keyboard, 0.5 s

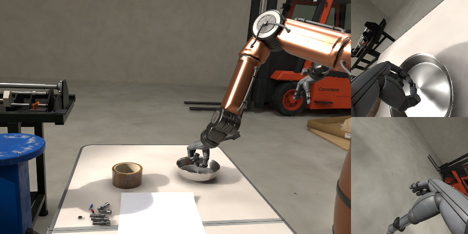R 551 209 1266, 0 100 0, -17 0 99, 81, tips 13 -10 103, 18 89 104, 3 90 105, -11 90 102. L 101 414 969, 0 100 1, 70 0 -71, 4, tips 14 -25 90, 16 -47 92, 5 -38 54, -8 -35 48. Camera 1153, 1 24 97, 100 -6 0

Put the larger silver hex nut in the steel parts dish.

L> a1 f18 x4
